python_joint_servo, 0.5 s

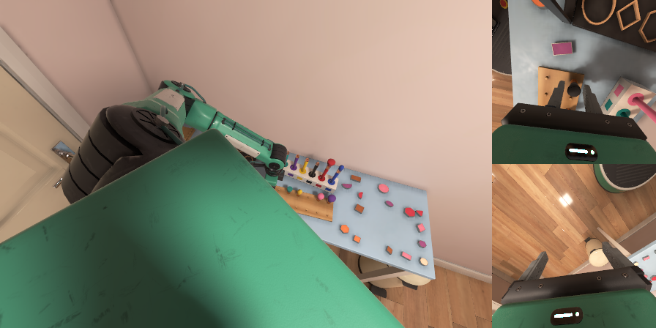R joints -35 104 -4 107 90 -48 21, 409 -560 255, 0 0 -100, 0 100 0, 110. L joints 37 54 -82 97 52 -61 -2, 439 327 43, -1 1 -100, 80 60 0, 37. Torso joints 865. Base. Head 52 57. Camera 97 54 863, 33 43 -84, 79 -62 0
right.servo_j([-0.612, 1.807, -0.076, 1.866, 1.570, -0.846, 0.362])
right.gripper.move(0.110)
left.servo_j([0.652, 0.937, -1.433, 1.684, 0.911, -1.063, -0.034])
left.gripper.move(0.037)
torso.move(0.865)
base.move(0.000, 0.000, 0.000)
head.move(0.908, 0.997)

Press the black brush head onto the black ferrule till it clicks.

left.servo_j([0.638, 0.918, -1.436, 1.648, 0.904, -1.040, -0.043])
left.gripper.move(0.000)
